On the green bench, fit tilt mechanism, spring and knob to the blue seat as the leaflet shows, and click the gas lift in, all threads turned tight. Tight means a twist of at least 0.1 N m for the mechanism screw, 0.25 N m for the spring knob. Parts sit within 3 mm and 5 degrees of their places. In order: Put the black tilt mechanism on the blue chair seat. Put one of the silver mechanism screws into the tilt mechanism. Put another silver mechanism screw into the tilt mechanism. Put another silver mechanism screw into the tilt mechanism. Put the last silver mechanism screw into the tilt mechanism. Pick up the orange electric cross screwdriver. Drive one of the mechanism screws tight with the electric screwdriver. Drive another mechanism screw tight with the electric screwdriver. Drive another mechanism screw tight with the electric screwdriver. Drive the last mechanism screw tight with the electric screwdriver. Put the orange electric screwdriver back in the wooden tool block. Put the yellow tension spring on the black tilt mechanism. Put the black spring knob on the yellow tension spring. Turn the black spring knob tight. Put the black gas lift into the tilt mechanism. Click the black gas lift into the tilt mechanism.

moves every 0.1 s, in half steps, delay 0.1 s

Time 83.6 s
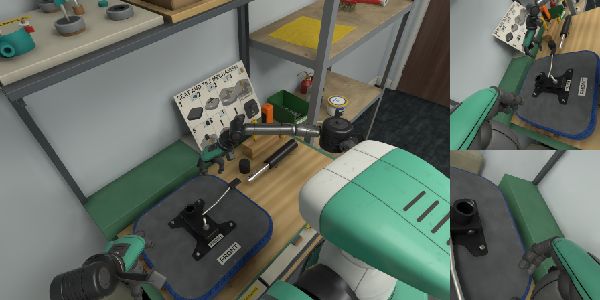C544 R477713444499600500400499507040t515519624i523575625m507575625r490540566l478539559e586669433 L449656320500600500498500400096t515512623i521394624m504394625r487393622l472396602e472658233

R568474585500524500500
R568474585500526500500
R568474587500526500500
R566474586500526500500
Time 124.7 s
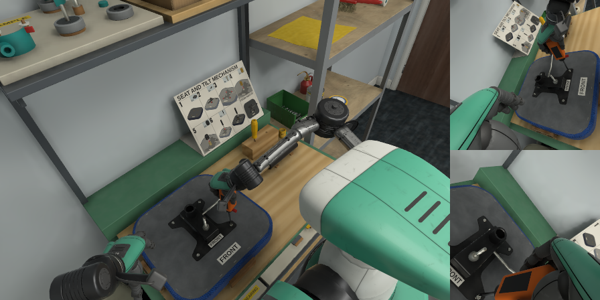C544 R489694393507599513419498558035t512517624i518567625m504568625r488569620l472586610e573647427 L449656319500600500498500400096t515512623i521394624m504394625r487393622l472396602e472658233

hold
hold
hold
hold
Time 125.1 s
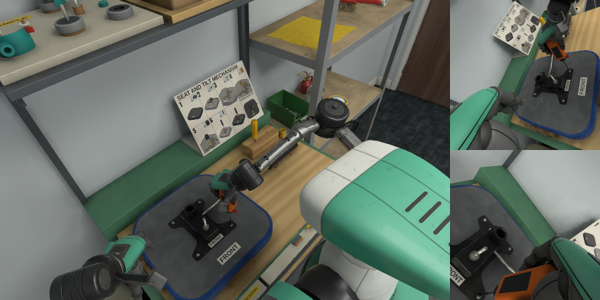C544 R490694393507599513419498558035t513517624i519567625m504568625r489569620l472586610e573647427 L449656319500600500498500400096t515512623i521394624m504394625r487393622l472396602e472658233

hold
R502518500
hold
Rt506549479
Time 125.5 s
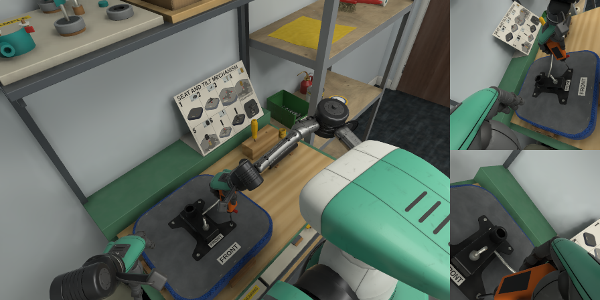C544 R490694393507599513419499558035t513517624i519567625m504568625r489569620l472586610e573647427 L449656319500600500498500400096t515512623i521394624m504394625r487393622l472396602e472658233

hold
hold
hold
R502516502500502498500
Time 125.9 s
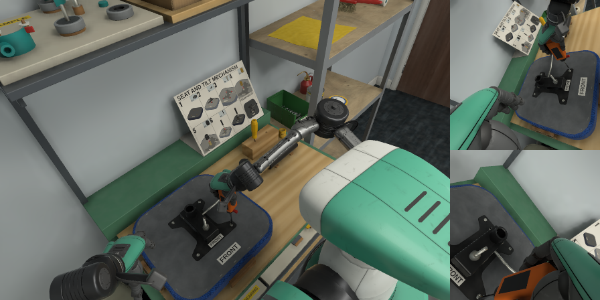C544 R490694393508599513419499558035t514517624i519567625m504568625r489569620l472586610e573647427 L449656319500600500498500400096t515512623i521394624m504394625r487393622l472396602e472658233

R502518502
hold
hold
hold
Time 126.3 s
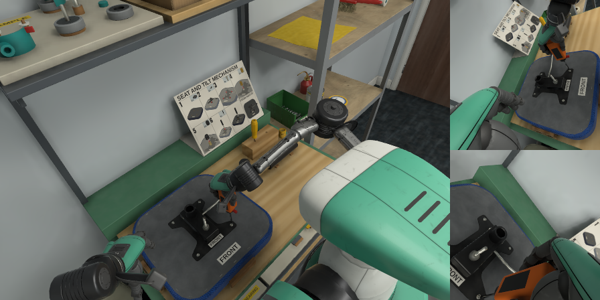C544 R489695393508599513419499559035t515517624i519567625m504568624r489568620l472586610e573647427 L449656319500600500498500400096t515512623i521394624m504394625r487393622l472396602e472658233

R502518504
hold
hold
hold
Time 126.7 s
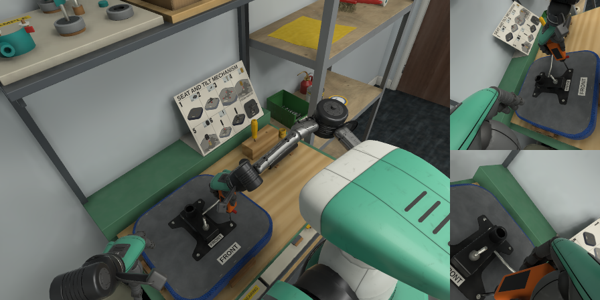C544 R489695393508599513419498559035t516517624i519568625m504568624r489568620l472586610e573647427 L449656319500600500498500400096t515512623i521394624m504394625r487393622l472396602e472658233

R502518502
hold
hold
Ri501475491m501486495r500494499
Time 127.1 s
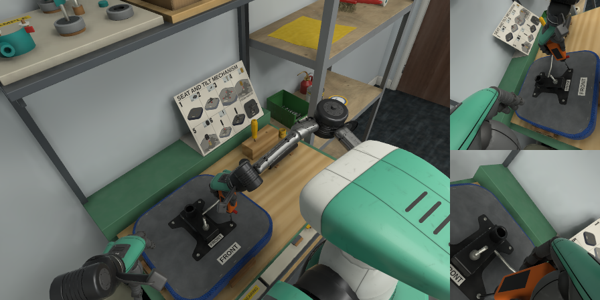C544 R490695393508599513419499559035t516517624i519568625m504568624r489568620l472586610e573647427 L449656319500600500498500400096t515512623i521394624m504394625r487393622l472396602e472658233

R502518502498502500500
hold
hold
R504518502500500498500
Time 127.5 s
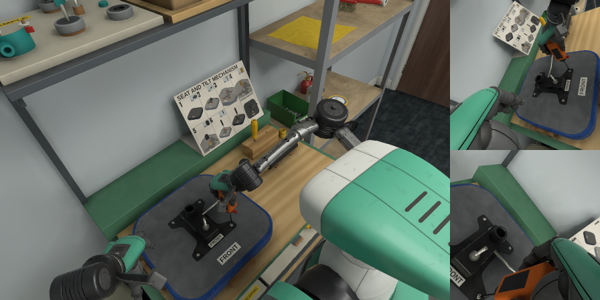C544 R489695393508599512420499559035t516517624i520568625m505568624r488568620l472586610e573647427 L449656319500600500498500400096t515512623i521394624m504394625r487393622l472396602e472658233

hold
hold
R502518500
hold
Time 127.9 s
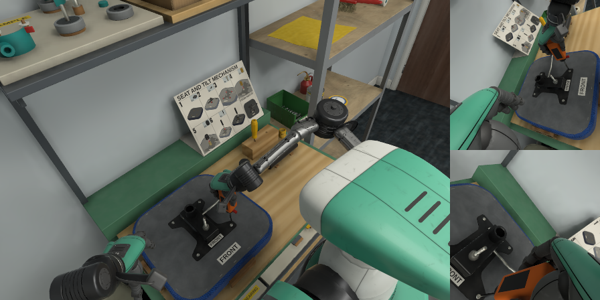C544 R490695393508599513420498559035t516517624i520568625m505568625r488568620l472586610e573647427 L449656319500600500498500400096t515512623i521394624m504394625r487393622l472396602e472658233

hold
hold
hold
hold
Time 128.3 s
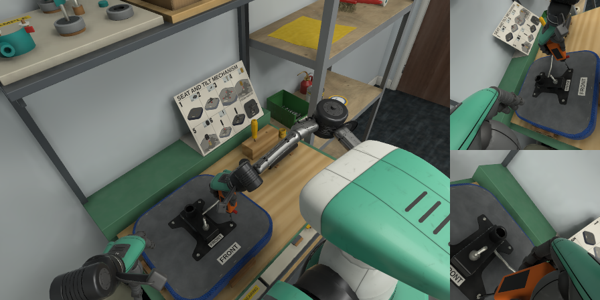C544 R490695393508599513420499559035t516517624i520568625m505568625r488568620l472586610e573647427 L449656319500600500498500400096t515512623i521394624m504394625r487393622l472396602e472658233

hold
hold
R502520502
hold
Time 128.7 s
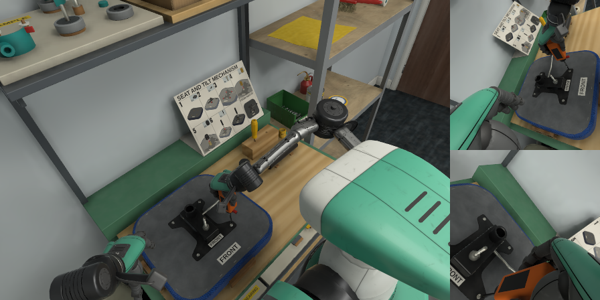C544 R490695393508599513420498559035t516517624i520568625m505568625r488568620l472586610e573647427 L449656319500600500498500400096t515512623i521394624m504394625r487393622l472396602e472658233

R502518502498502498500
hold
hold
hold
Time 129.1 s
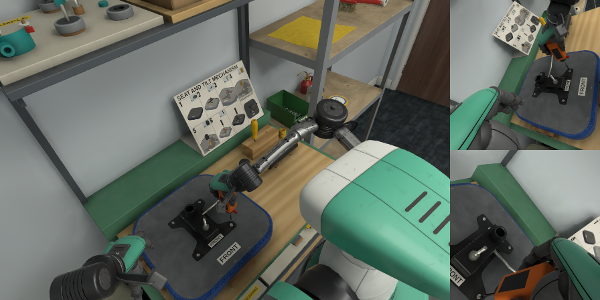C544 R489695393508599513420499560035t516517624i520568625m505568625r488568620l472586610e572647427 L449656319500600500498500400096t515512623i521394624m504394625r487393622l472396602e472658233

hold
hold
hold
hold
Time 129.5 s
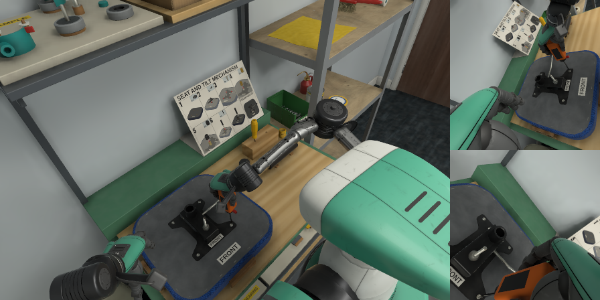C544 R489695393508599513420499560035t516517624i520568625m505568625r488568620l472586610e572647427 L449656319500600500498500400096t515512623i521394624m504394625r487393622l472396602e472658233

hold
hold
hold
hold
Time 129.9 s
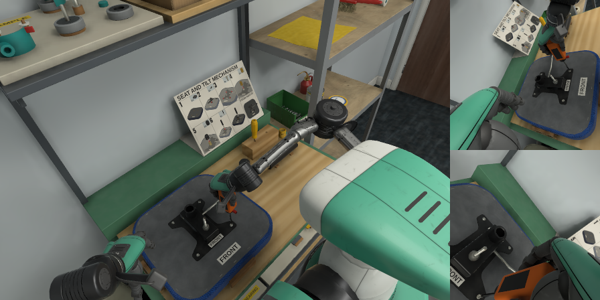C544 R489695393508599513420499560035t516517624i520568625m505568625r488568620l472586610e572647427 L449656319500600500498500400096t515512623i521394624m504394625r487393622l472396602e472658233

hold
hold
hold
hold
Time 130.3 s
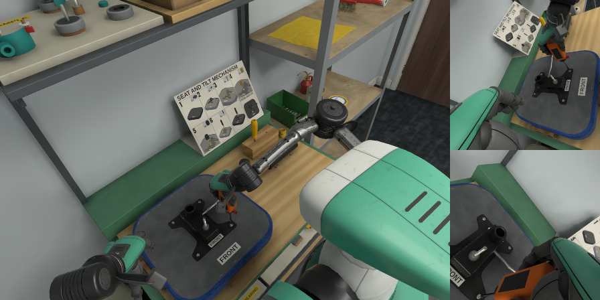C544 R489695393508599513420499560035t516517624i520568625m505568625r488568620l472586610e572647427 L449656319500600500498500400096t515512623i521394624m504394625r487393622l472396602e472658233

hold
hold
hold
R504520502498502500500
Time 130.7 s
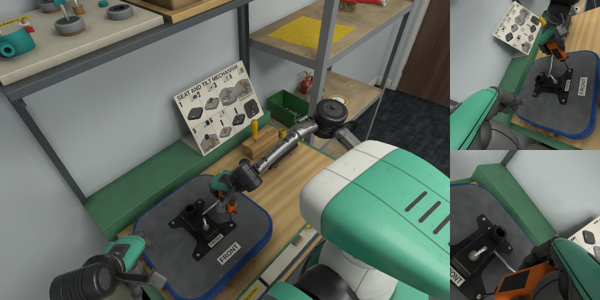C544 R489695393508599513420499560035t516517624i520568625m505568625r488568620l472586610e572647427 L449656319500600500498500400096t515512623i521394624m504394625r487393622l472396602e472658233

hold
hold
R502518500
hold
